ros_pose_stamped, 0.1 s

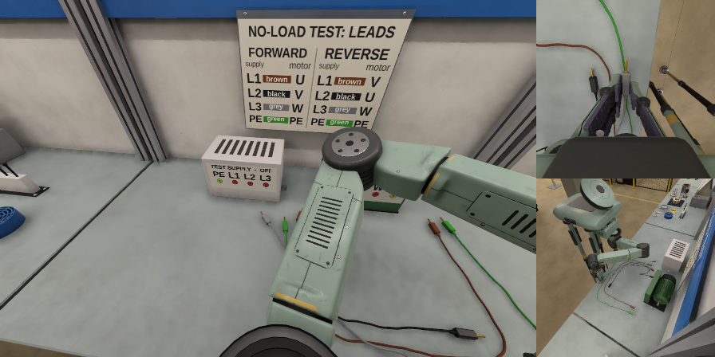R 311 -375 70, 0 0 -100, -100 0 0, 13. Base. Head 7 40. Camera 241 10 477, 76 9 -64, 12 -99 0
pose: {position: {x: 0.3108, y: -0.3754, z: 0.0701}, orientation: {x: 0.706, y: -0.708, z: -0.001, w: 0.002}}
gripper: {position: 0.0131}
base: {forward: 0.0000, left: 0.0000, turn_left: 0.000}
head: {pan: 0.121, tilt: 0.693}

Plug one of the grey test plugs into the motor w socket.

pose: {position: {x: 0.3113, y: -0.3753, z: 0.0771}, orientation: {x: 0.706, y: -0.708, z: -0.001, w: 0.002}}
gripper: {position: 0.0003}
base: {forward: 0.0000, left: 0.0001, turn_left: 0.000}
